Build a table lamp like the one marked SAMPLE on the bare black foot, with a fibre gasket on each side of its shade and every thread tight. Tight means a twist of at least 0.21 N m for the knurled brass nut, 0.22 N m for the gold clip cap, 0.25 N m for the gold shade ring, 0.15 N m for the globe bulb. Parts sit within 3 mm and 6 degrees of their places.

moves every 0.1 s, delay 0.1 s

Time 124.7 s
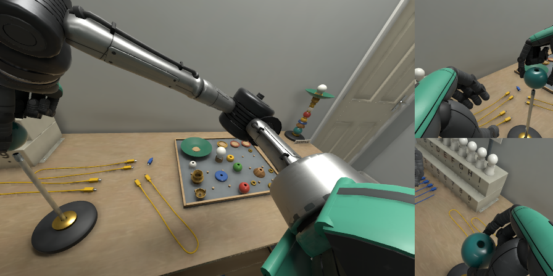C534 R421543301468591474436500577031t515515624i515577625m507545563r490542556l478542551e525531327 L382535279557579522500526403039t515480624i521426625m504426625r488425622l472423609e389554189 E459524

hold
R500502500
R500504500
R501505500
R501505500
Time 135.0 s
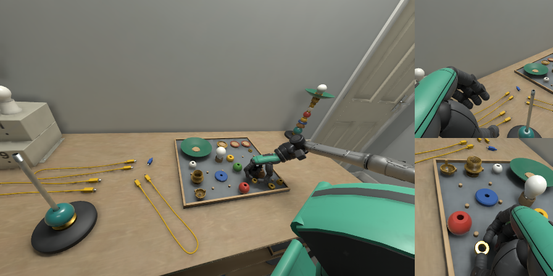C534 R563609349485592463408500538008t518530607i518562608m507543567r490540560l479540554e611534287 L382535279557579522500526403039t515480624i521426625m504426625r488425622l473423609e389554189 E459524

R471459488499503500500
R463465486499504500500m500500497r500501498l500501498e504496488
R458473485500504500500
R455478484500504500500
R453481483500504500500m500501499r499501499l500501499
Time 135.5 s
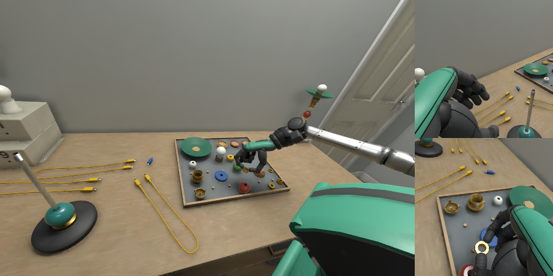C534 R545590343483592464410500544007t518530607i518562608m507544564r490541557l478541552e613530280 L382535279557579521500526403039t515480624i521426625m504426625r488425622l472423609e389554189 E459524

R453483483500505500500
R453484483500505500500
R452485483500505500500
R452485483500505500500
R452485483500505500500
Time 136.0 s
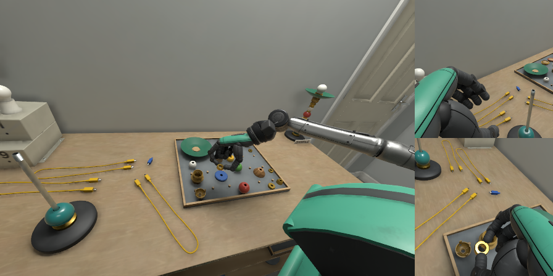C534 R519581334480592466414501551008t518530607i518562608m507544563r490542556l478542551e612528284 L382535279557579522500526403039t515480624i521426625m504426625r488425622l473423609e389554189 E459524

R453485483500505501500
R453484483500505501500
R453484484501505500500
R452484484501506500500
R452484484500506501500
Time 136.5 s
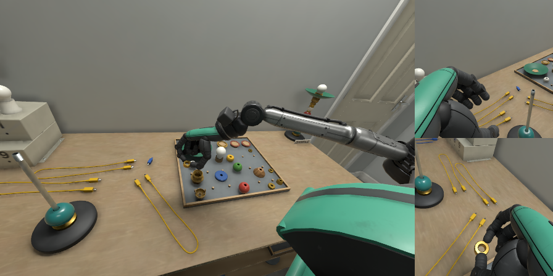C534 R493573325478592468419500558008t518530607i518562608m507544563r490542556l478542551e605529298 L382535279557579522500526403039t515480624i521426625m504426625r488425622l473423609e389554189 E459524

R452484483500505501500
R452484483500505500500
R452484484500506500500e450514538
R452485484500506501500
R453484484501505501500
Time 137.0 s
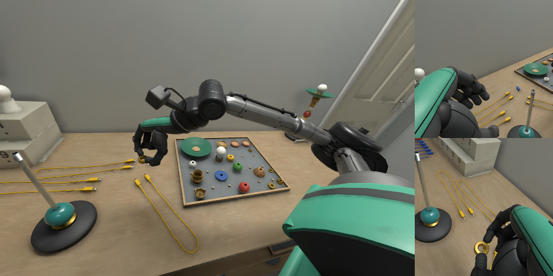C534 R464564316474592470425500566008t518530607i518562608m507544563r490542556l478542551e578539322 L382535279557579521500526403039t515480624i521426625m504426625r488425622l472423609e389554189 E459524

R453484483500505500500
R452484483500505500500
R452485483500505501500
R452484483500505501500
R452484483500505501500
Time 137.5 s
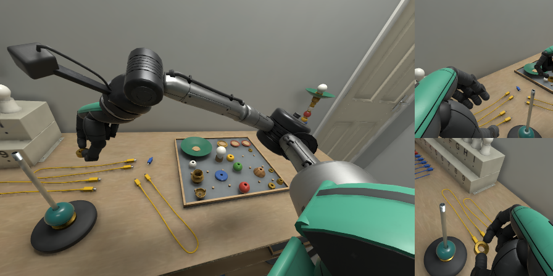C534 R438555307471591472431501573008t518530607i518562608m507544563r490542556l478542551e545539330 L382535279557579521500526403039t515480624i521426625m504426625r488425622l473423609e389554189 E459524

R454485483500504501500e445488495
R461487485500504501500e456487493
R471490489
R485495495500502500500t498504497m500501500r500501499
R496498499
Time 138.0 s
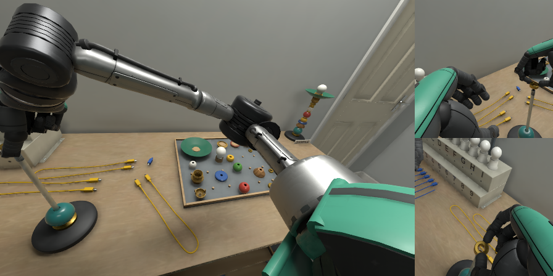C533 R420550301469591473435500576008t518530607i518562608m507545563r490542556l478542551e525535328 L382535279557579522500526403039t515480624i521426625m504426625r488425622l472423609e389554190 E459524

hold
hold
hold
hold
R500501500
R501503500
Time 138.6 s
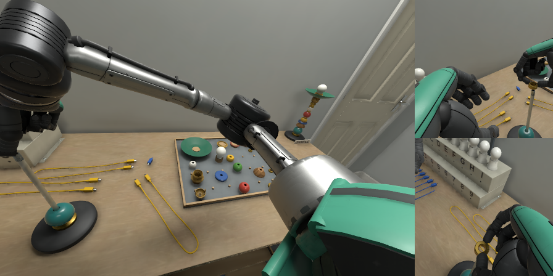C534 R419550301469591474436501577008t517531606i518562608m507545563r490543556l478542551e524535327 L382535279557579522500526403039t515480624i521426625m504426625r488425622l473423609e389554189 E459524

R502505500
R503505500
R502505500
R502505500
R502505500
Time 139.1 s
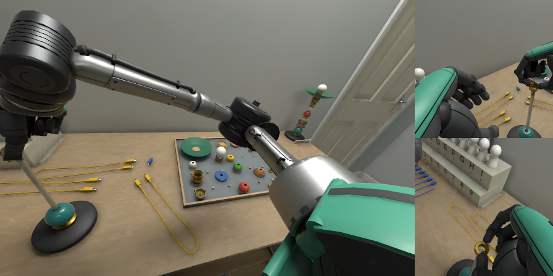C534 R420553301469591474436501577008t517531606i518562608m507545563r490543556l478542551e525536327 L382535279557579522500526403039t515480624i521426625m504426625r488425622l473423609e389554189 E459524

R501505500
R500505500
R500505500
R500505500
R501504499
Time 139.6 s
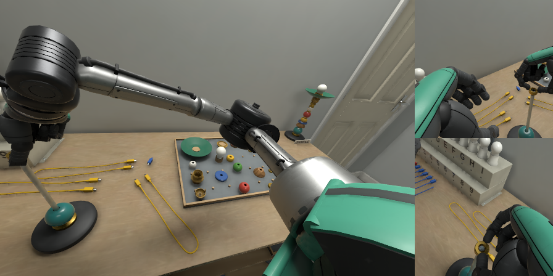C534 R420556301469591474436501577008t517531606i518562608m507545563r490543556l478542551e526538327 L382535279557579522500526403039t515480624i521426625m504426625r488425622l473423609e389554189 E459524

hold
R500500500
hold
hold
R500509500
R500523500
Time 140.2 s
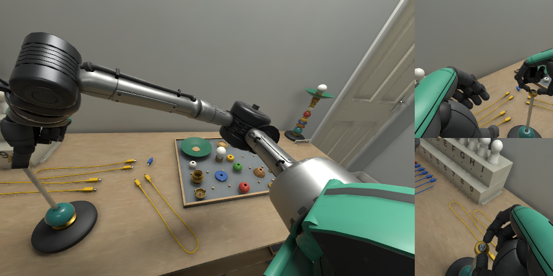C534 R420557301469591474436500577008t517531606i518562608m507545563r490543556l478542551e526539328 L382535279557579522500526403039t515480624i521426625m504426625r488425622l472423609e389554189 E459524

R500535500
R500541500500500501500e508517500
R500544500e508517499
R500544500
R500544500
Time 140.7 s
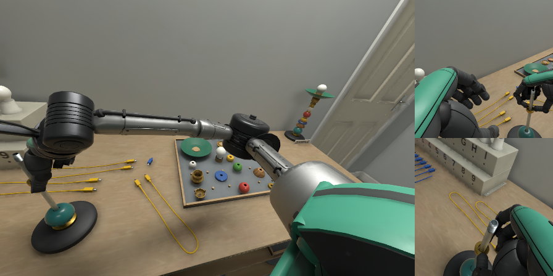C533 R420578301469591474436500577008t517531606i518562608m507545563r490543556l478542551e529549327 L382535279557579522500526403039t515480624i521426625m504426625r488425622l473423609e389554189 E459524

R499544500
R499537500
R499526500e501509498
R499515500
hold
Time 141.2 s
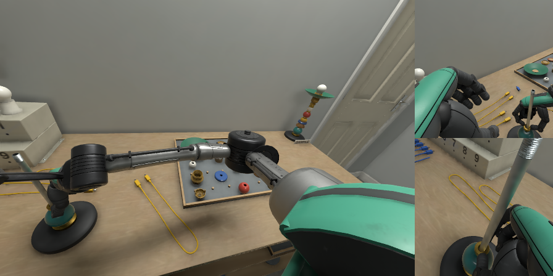C533 R420596301469591474436500576008t516531606i518562608m507545563r490543556l478542551e531556326 L382535279557579522500526403039t515480624i521426625m504426625r488425622l473423609e389554189 E459524

hold
Rt501503499i501493498
Rt501502500i500495501
Rt502495508i499506511m500499502r500500501
Rt499481517i496526517m500499505r500499502l500499501
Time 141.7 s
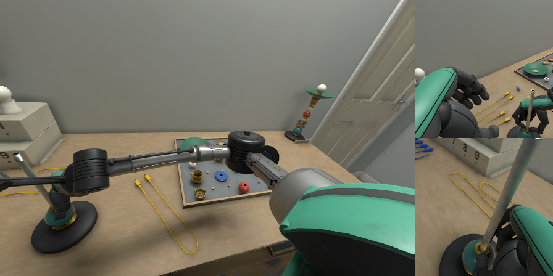C533 R421597301469591474436500577008t516530607i518562609m507545563r490543556l478542551e531556326 L382535279557579522500526403039t515480624i521426625m504426625r488425622l472423609e389554189 E459524

R500500500t498469516i497539513m500498507r500498506l501498503
Rt500465508i499534503m499499509r500498508l501499505
Rt501477501i501518498l501498506
Rt500489498i501507498r500500504l500499505
Rt499495499r500500502l500499504
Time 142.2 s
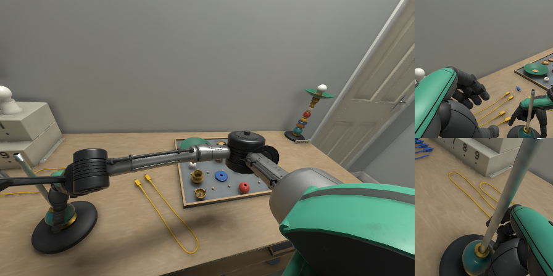C533 R420597301469591474436500577066t517492624i515603624m506543573r490540563l479540556e531556326 L382535279557579522500526403039t515480624i521426625m504426625r488425622l472423609e389554189 E459524

Rr500500502l500500502
R501499500t499504501i500495502
R510496507t499513501i500487502
R522492517t500516501i500483501
R535493524501501499500t500513500i500488500
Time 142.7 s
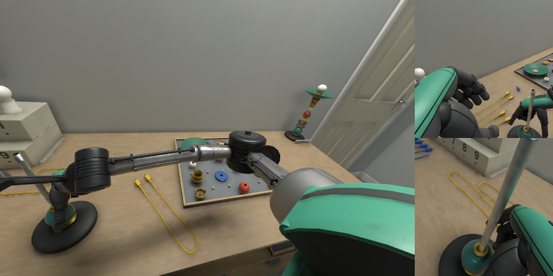C533 R422597302469591474436500577063t515494624i515600625m506543574r490540566l478539559e533556326 L382535279557579522500526403039t515480624i521426625m504426625r488425622l472423609e389554189 E459524

R544496526501501498500t500503500i500500499e546489504
R548498526501501497500t500508500i500494500m500500499r500500499l500500499e550487501
R549500525502501497500t500502500i500499500m501500500r500499500l501500500e551487497
R549501524502500497500t500507500i500494500r500500499e551487492
R549502524502500496500t500501500i500499500m500500501r500500501e550487488
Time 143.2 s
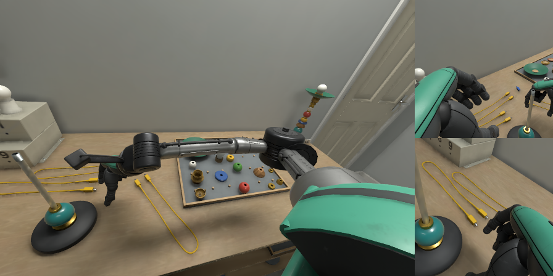C534 R445594315471593477437500578041t515508624i515586625m506543574r490540566l479539559e557550327 L382535279557579522500526403039t515480624i521426625m504426625r488425622l473423609e389554189 E459524

R549502524502501496500e549484485
R550502524502501497500t500499500
R549501524501501497500t500499500
R549501524501501497500
R550502523502501497500r500500499
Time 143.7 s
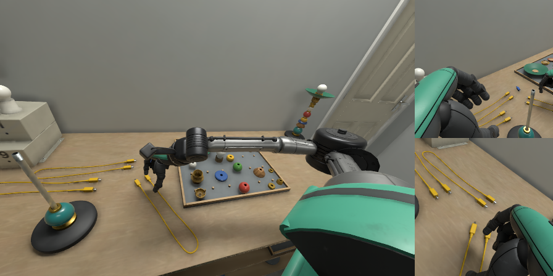C534 R471595328476595481439501579040t515509624i515585625m506543574r490540567l479539559e583542318 L382535279557579522500526403039t515480624i521426625m504426625r488425622l473423609e389554189 E459524

R550502522502501497500
R550502521502501497500
R551501520502501497500
R551501519502501496500
R551502519502501497500
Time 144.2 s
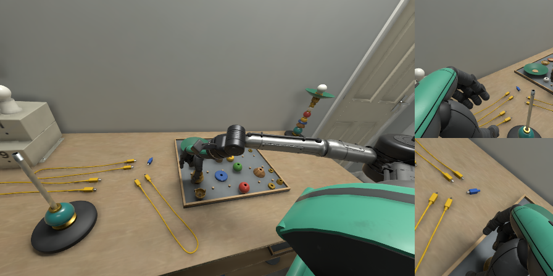C534 R502596341481597485441500580040t515509624i515585625m506543574r490540566l479539559e605531298 L382535279557579522500526403039t515480624i521426625m504426625r488425622l472423609e389554189 E459524

R551502519501501497500e518488469
R552502518501501497500e515490470
R552501516502501497500e512490471
R553502515502501497500e510491473
R552501516502501497500e508494476
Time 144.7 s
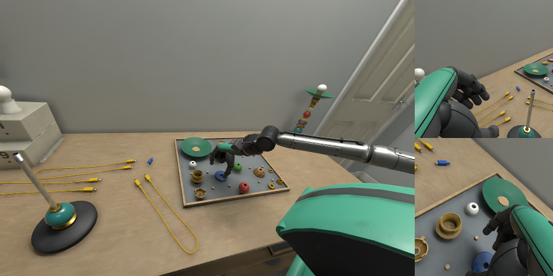C534 R530597351486598489442501582040t515509624i515585625m506543574r490540566l479539559e612525282 L382535279557579522500526403039t515480624i521426625m504426625r488425622l472423609e389554189 E459524

R552501516502501497500e506497479
R552503516502501497500e505500482
R552503517502501497500e505503485
R552505517503501497500e504506489
R551508517503501497500
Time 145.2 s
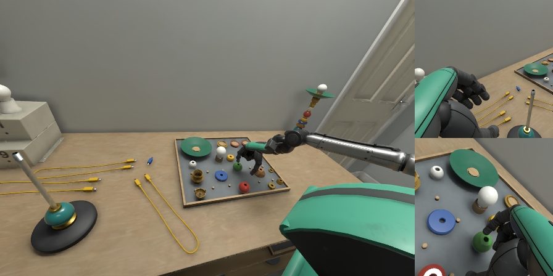C534 R558599360491599493444500583040t515509624i515585625m506543574r490540566l479539559e615526273 L382535279557579522500526403039t515480624i521426625m504426625r488425622l473423609e389554189 E459524

R543510515502501498500
R533511512501501498500
R519508507
hold
hold
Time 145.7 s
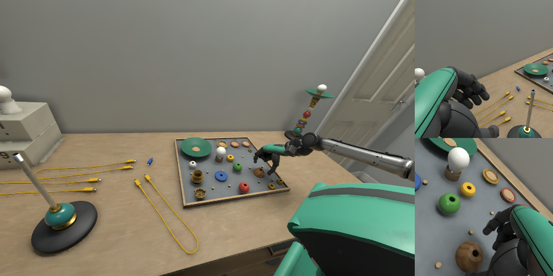C533 R576604366494600496446500584040t515509624i515585625m506543574r490540566l479539559e615529273 L382535279557579522500526403039t515480624i521426625m504426625r488425622l473423609e389554189 E459524

hold
R499508500
R499516500
R499518499
R500514499
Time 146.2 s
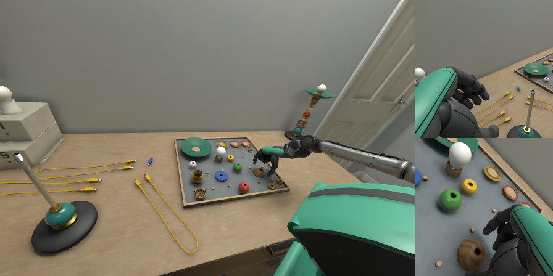C533 R576607366494600496446500584040t515509624i515585625m506543574r490540566l479539559e615530274 L382535279557579522500526403039t515480624i521426625m504426625r488425622l472423609e389554189 E459524

R500508500
hold
hold
hold
R500501499
R500504499
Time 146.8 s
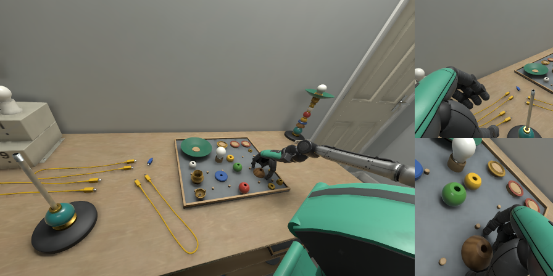C533 R576611365494600496446500584040t515509624i515585625m506543574r490540566l479539559e615530275 L382535279557579522500526403039t515480624i521426625m504426625r488425622l473423609e389554189 E459524

R500505500
R500500500
hold
hold
hold
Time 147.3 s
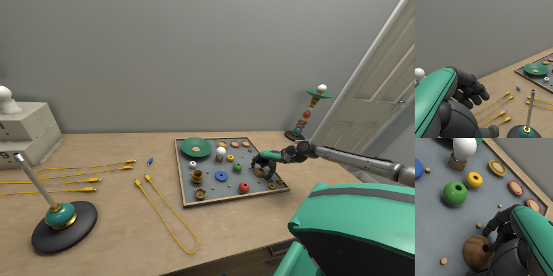C533 R576612365494600496446500584040t515509624i515585625m506543574r490540566l479539559e615530275 L382535279557579522500526403039t515480624i521426625m504426625r488425622l472423609e389554189 E459524

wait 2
R501501501t500501500i500499500
R501502501501500500500t500505500i500495500
hold
Rt499505500i500495500
Ri500495500
Rt499505500i500495500
Ri500495500
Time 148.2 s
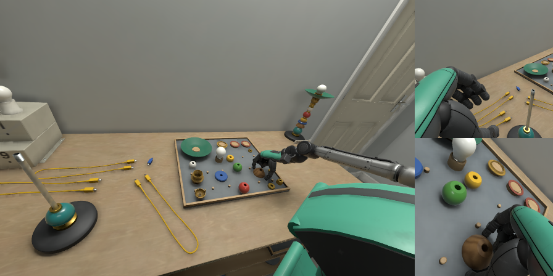C533 R576612366494600496446500584036t516510624i515579625m506543574r490540566l479539559e615530276 L382535279557579522500526403039t515480624i521426625m504426625r488425622l473423609e389554190 E459524

Rt500505500i500495500
Ri500495500
Rt500505500i500495500
Rt500503500i500497500
Rt500504500i500496499m500500498r500500498l500500498
Rt500505500i500495499m500500497r500500497
R501500500m500500497l500500498
R500491499m500500497r500501498l500500498
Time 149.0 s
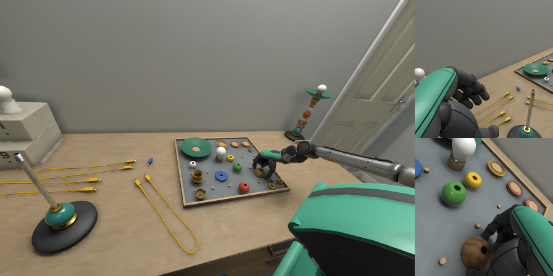C533 R576612366494600497446500584032t515512624i515574625m506543572r490540564l479539558e615530275 L382535279557579522500526403039t515480624i521426625m504426625r488425622l473423609e389554190 E459524

R498481497
R490474489
R481473479
R474482471
R469493467
